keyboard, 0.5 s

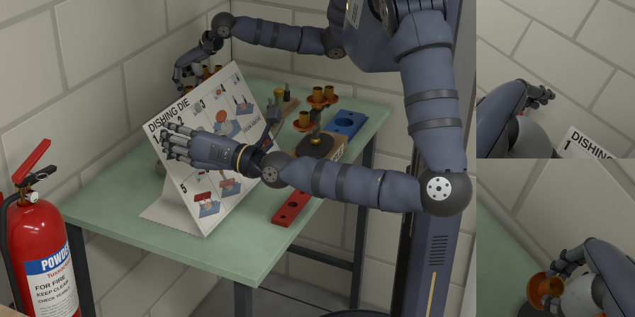R -154 847 1807, 0 100 -1, -97 0 23, 19, tips 15 30 125, 23 64 126, 6 64 126, -10 40 61, -21 40 55. L -106 685 1260, -42 18 89, 88 32 35, 96, tips 15 12 123, 21 -106 124, 4 -106 125, -13 -107 122, -28 -104 102. Base. Camera 989, -1 51 86, 100 2 0

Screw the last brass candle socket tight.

R> e16 z6 thumb -2 -16 3 index 1 10 2 middle 0 9 3 ring 0 0 1
